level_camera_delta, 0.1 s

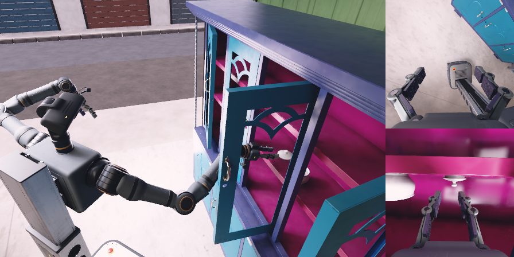R 397 763 907, 95 23 21, -22 1 98, 40. L -608 725 1196, 30 95 12, 82 -19 -54, 106. Camera 1835, 0 56 83, 100 0 0

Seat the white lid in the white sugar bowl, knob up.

R519494514500494505500 L500500500500500500500
